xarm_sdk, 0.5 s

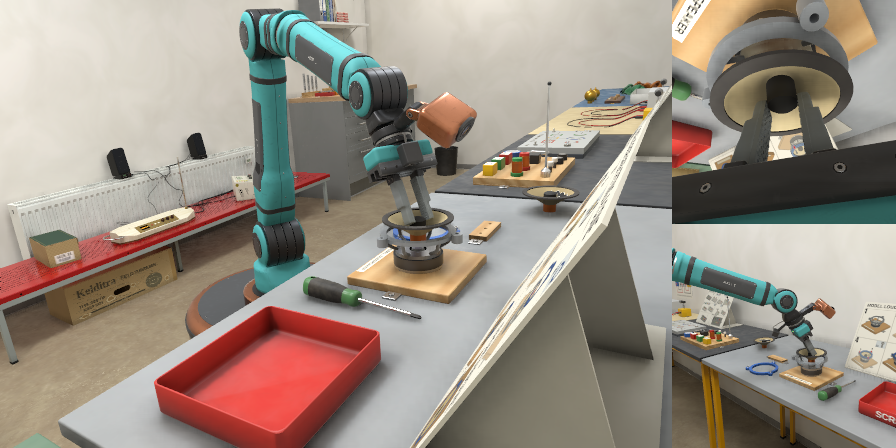R 787 -100 105, 47 -7 -88, 14 99 0, 26. Camera 1368 -647 346, -80 53 -30, 57 82 -8
arm.set_servo_cartesian([787.1, -100.0, 105.1, -180.0, 28.0, 172.0])
arm.set_gripper_position(202)

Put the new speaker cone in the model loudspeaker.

arm.set_servo_cartesian([787.0, -99.9, 92.1, -180.0, 28.0, 172.0])
arm.set_gripper_position(172)
